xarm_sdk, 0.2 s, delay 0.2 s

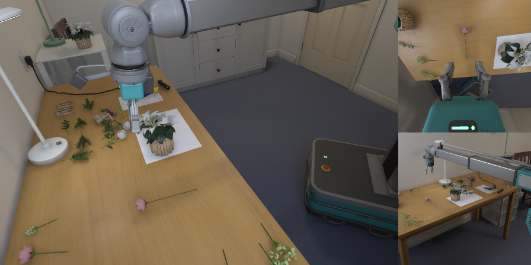R 774 870 289, 10 11 -99, 66 -75 -1, 40. Camera 472 1200 576, 33 -72 -61, -93 -37 -6
arm.set_servo_cartesian([774.3, 870.5, 289.1, -179.3, -8.4, 41.0])
arm.set_gripper_position(483)

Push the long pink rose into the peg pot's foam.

arm.set_servo_cartesian([774.0, 869.8, 240.9, -179.2, -8.7, 41.0])
